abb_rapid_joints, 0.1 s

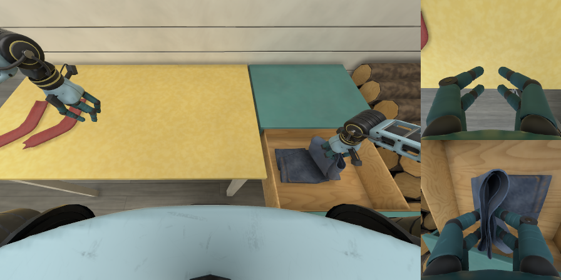R joints 85 88 -116 106 -117 67 118, 359 -509 827, 0 -29 -96, 0 96 -29, 6, tips 18 -12 130, 19 10 129, -19 10 129, -19 -12 130. L joints 112 80 -114 104 -87 87 -67, 435 411 991, 0 0 -100, 0 -100 0, 23, tips 18 20 131, 19 -20 131, -19 -20 131, -19 20 131. Torso joints 721. Base. Head 0 62. Camera 117 -1 1402, 47 0 -88, 0 -100 0
T_ROB_R: MoveAbsJ [84.8,88.2,-116.0,106.2,-117.1,67.4,118.2], vmax, fine, tool0;
T_ROB_R: g_MoveTo 5.7;
T_ROB_R: Set_thumb [17.9,-12.2,130.0];
T_ROB_R: Set_index [18.6,9.7,128.5];
T_ROB_R: Set_middle [-18.6,9.5,129.0];
T_ROB_R: Set_ring [-18.6,-12.5,130.1];
T_ROB_L: MoveAbsJ [112.1,80.3,-113.9,103.9,-87.2,86.9,-67.2], vmax, fine, tool0;
T_ROB_L: g_MoveTo 23.4;
T_ROB_L: Set_thumb [18.3,20.0,131.1];
T_ROB_L: Set_index [18.6,-19.5,130.9];
T_ROB_L: Set_middle [-18.6,-19.9,130.9];
T_ROB_L: Set_ring [-18.6,20.1,131.2];
Set_torso [720.7];
Set_base [0.0,0.0,0.0];
Set_head [-0.1,62.0];

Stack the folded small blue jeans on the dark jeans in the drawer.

T_ROB_R: MoveAbsJ [82.9,84.7,-117.1,107.9,-121.3,68.2,125.5], vmax, fine, tool0;
T_ROB_R: g_MoveTo 0.0;
T_ROB_R: Set_thumb [18.8,15.4,112.9];
T_ROB_R: Set_index [18.6,-25.6,102.4];
T_ROB_R: Set_middle [-18.6,-25.5,102.8];
T_ROB_R: Set_ring [-18.6,24.6,103.1];
T_ROB_L: MoveAbsJ [112.1,80.4,-113.9,103.8,-87.2,86.9,-67.2], vmax, fine, tool0;
T_ROB_L: Set_thumb [18.6,20.1,131.7];
T_ROB_L: Set_middle [-18.6,-19.8,130.9];
T_ROB_L: Set_ring [-18.6,20.0,131.4];
Set_base [0.1,0.2,0.0];
